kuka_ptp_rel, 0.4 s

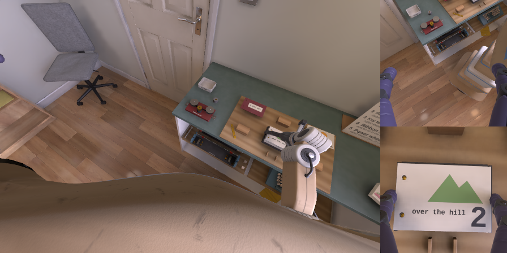R joints -1 -2 9 105 29 -75 73, 389 -395 60, 42 -18 -89, -40 -92 0, 125, tips 0 -71 147, 0 71 147. L joints 77 122 -12 140 -62 67 -164, 175 328 524, 40 -51 -76, -80 -60 -2, 126, tips 0 75 146, 0 -74 147. Torso joints 598. Base. Head 8 62. Camera 76 11 669, 46 7 -88, 15 -99 0

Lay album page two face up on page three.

R: PTP_REL {A1 0.00, A2 -0.11, A3 0.19, A4 -0.04, A5 -0.15, A6 0.08, A7 -0.07}
R: GRIP(126.1)
R: SET_thumb({thumb_x 0.0, thumb_y -15.6, thumb_z -4.6})
R: SET_index({index_x 0.0, index_y 20.0, index_z -5.9})
